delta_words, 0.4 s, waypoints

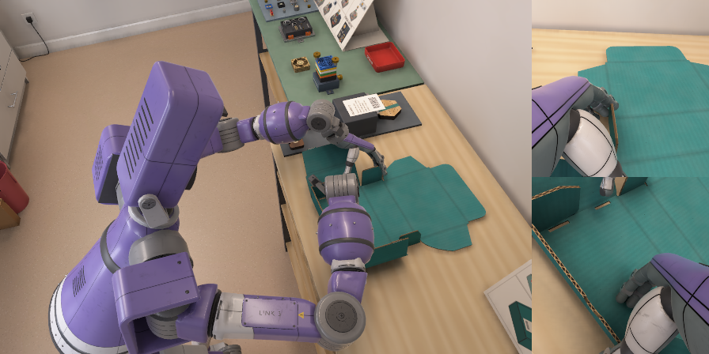R 89 1006 614, -36 90 -25, 73 44 53, 62, tips 15 7 125, 21 83 126, 4 85 125, -13 86 122. L 184 988 790, 8 80 -59, -91 -18 -37, 96, tips 15 15 122, 22 -110 122, 4 -111 123, -12 -109 120. Base. Camera 1898, -8 77 63, 100 10 0

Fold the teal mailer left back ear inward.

R down 16 near 2 tipnear 2 tipleft 1 open 19t499503499i501531494m500512502r500500500 L left 15 up 16 near 5 tipnear 1 tipleft 1t500500500i498503501m501503501r500500500 B500500500
